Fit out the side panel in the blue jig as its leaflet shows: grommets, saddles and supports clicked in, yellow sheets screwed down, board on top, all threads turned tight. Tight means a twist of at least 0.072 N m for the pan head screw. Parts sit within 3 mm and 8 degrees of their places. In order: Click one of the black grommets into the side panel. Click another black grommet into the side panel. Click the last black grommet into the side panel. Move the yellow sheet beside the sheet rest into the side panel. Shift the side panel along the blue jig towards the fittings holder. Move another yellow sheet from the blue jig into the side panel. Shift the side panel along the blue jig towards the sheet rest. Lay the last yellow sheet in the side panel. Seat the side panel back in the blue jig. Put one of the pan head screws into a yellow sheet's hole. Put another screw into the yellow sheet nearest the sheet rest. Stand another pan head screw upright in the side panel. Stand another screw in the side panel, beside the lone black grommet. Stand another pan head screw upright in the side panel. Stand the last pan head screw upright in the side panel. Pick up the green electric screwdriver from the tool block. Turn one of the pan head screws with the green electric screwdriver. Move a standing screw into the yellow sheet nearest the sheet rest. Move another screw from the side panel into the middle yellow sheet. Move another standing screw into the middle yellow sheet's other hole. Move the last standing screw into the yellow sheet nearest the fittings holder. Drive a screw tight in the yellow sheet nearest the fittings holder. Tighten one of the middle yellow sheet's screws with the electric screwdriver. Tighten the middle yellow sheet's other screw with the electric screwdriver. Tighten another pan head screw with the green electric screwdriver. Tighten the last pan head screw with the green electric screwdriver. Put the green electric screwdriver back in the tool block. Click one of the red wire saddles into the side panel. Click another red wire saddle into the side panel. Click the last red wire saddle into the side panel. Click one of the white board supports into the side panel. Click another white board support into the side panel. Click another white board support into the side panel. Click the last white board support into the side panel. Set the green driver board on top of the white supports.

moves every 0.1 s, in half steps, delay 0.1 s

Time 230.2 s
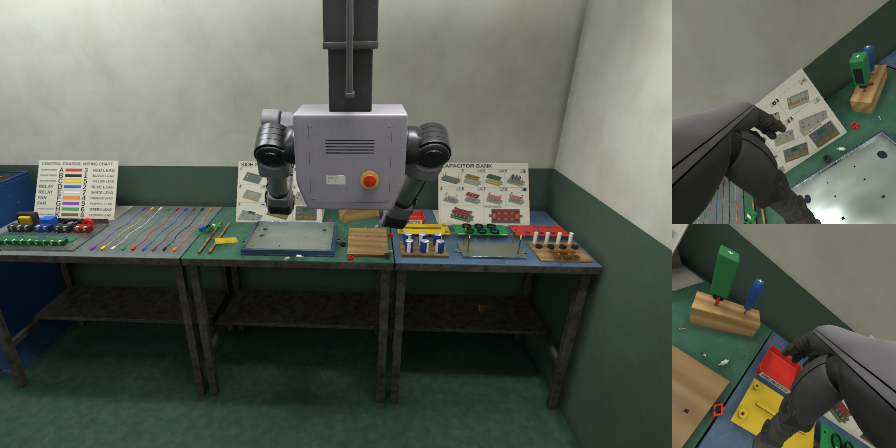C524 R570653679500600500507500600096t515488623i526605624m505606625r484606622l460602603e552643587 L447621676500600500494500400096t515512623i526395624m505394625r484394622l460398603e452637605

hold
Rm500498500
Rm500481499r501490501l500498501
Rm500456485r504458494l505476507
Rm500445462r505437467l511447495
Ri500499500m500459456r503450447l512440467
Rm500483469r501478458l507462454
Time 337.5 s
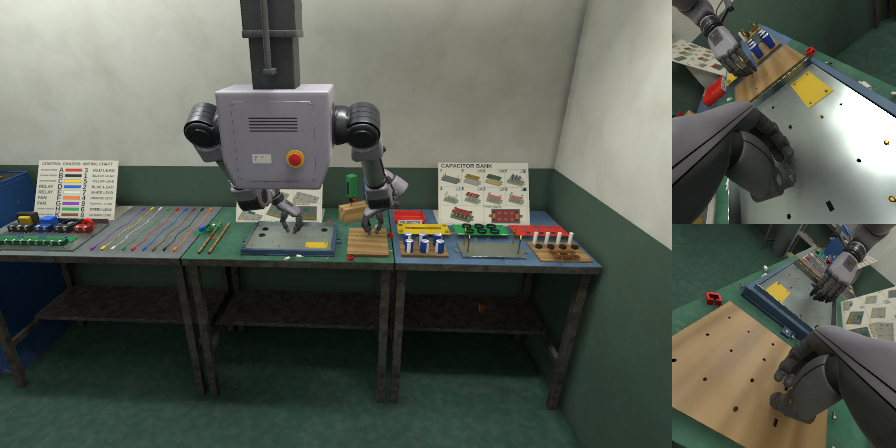C524 R541695665503600500400503507015t515531624i522561626m505561626r488559622l469560609e539628594 L452695671495600500400495506015t513468623i522440625m505436627r488442621l469437609e428630598

Lt501500501i500499500m500501499
R500496500 L500496500
R500478500 L500478500i500501500
R500458500 L502458501t501499500
R500450500 L502448501t501499500
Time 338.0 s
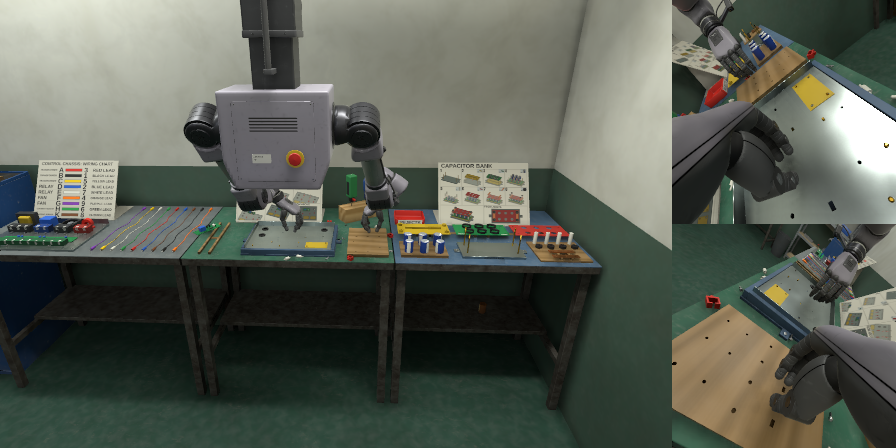C524 R541692665504600500400504507018t515530624i522564625m505564625r488563622l468564609e539628593 L452692671495600500400495506020t514471624i522436626m505436626r488437621l468436609e428630598

R500450500498500499500 L500448500
R500450500 L498448499
R500450500 L498452499t500499501m500501500
R502450501 L500470500
R502454501 Lt500499500
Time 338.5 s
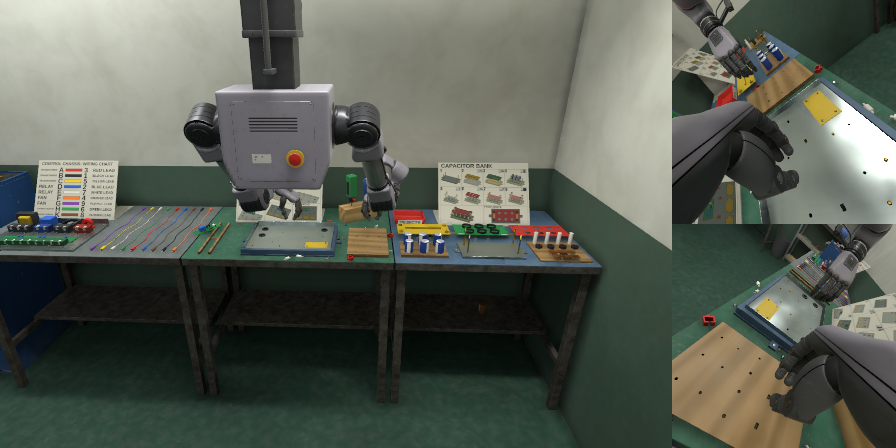C524 R541679665504600500400504507018t515530624i522564625m505564625r488563622l468564609e541629591 L452679671495600500400495506019t515471624i522436626m505436626r488437621l468436609e430630597

R500472500
hold
R500500500 L500500500
hold
R494500500t500499500i500501500m500501500r500501500l500501500 L494500500t500501500i500499500m500499500r500499500l500499500
R460508502 L460504502
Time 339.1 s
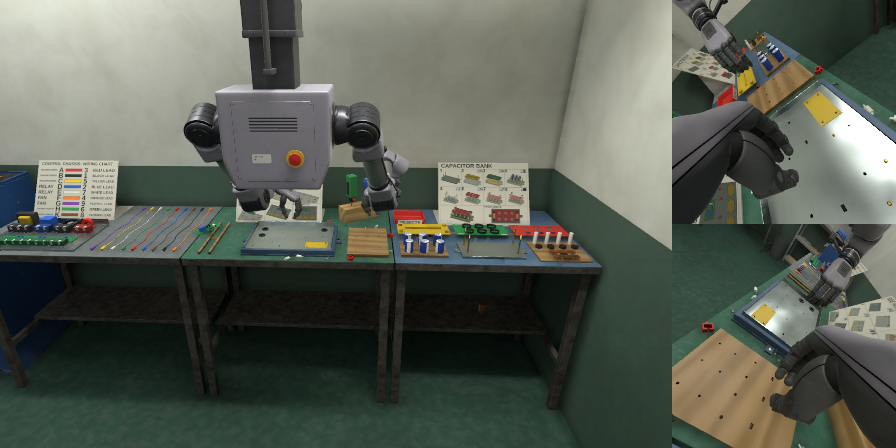C524 R541672665504600499400504507018t515530624i522564625m505564625r488563622l468564609e542629591 L452678671495600500400495506018t515470624i522436626m505437626r488437621l468436609e430630597

R423518501r500501500 L423508501r500499500
R402522501 L402508501
R407520500 L407510500501500498500
R411520501 L410510503
R407522500 L407508500
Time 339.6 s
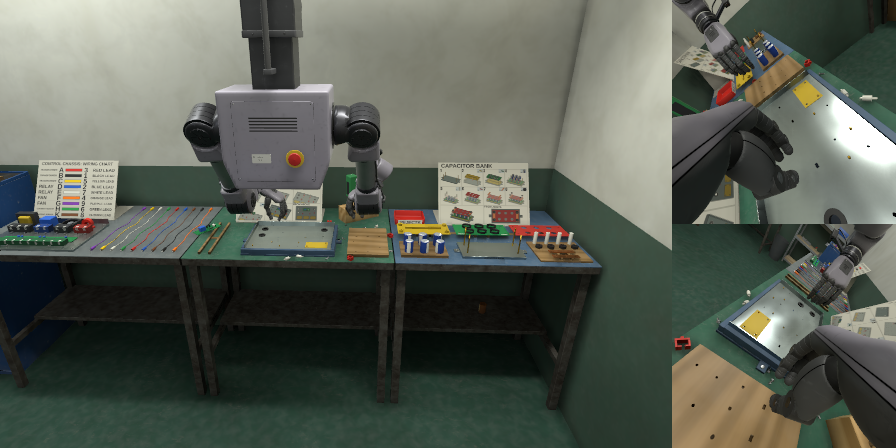C524 R522676666504600499400504507020t515530624i522565625m505565625r488564622l468565609e528632591 L433680671496600500400496506020t515470624i522435626m505436626r488436621l468435609e416633597

R406520502502500501500 L407508500
R413520502 L413512502501500498500
R438528500 L437522502
R465532499 L467528502
R490520499 L492520500
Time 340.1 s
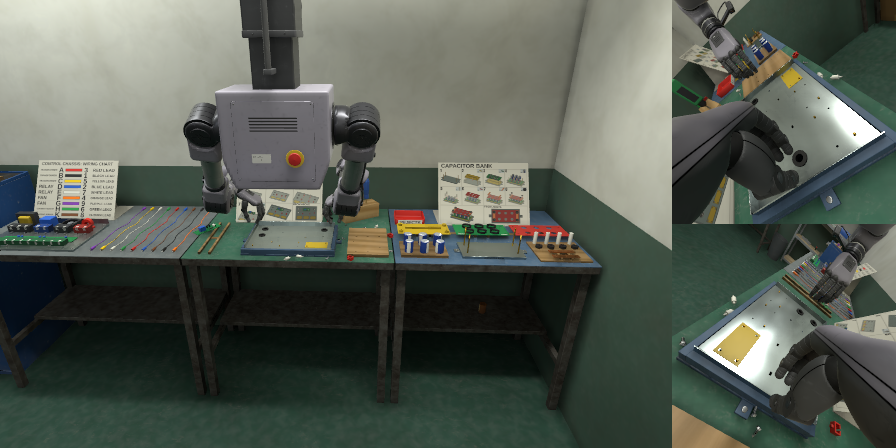C524 R498683666504600500400504507020t515530624i522565625m505565625r488564622l468565609e510632590 L409683672497600500400497506020t515470624i522435626m505436626r488436621l468435609e398632598

R500506500
hold
hold
R500514500 L501514498
R500528500 L499528498
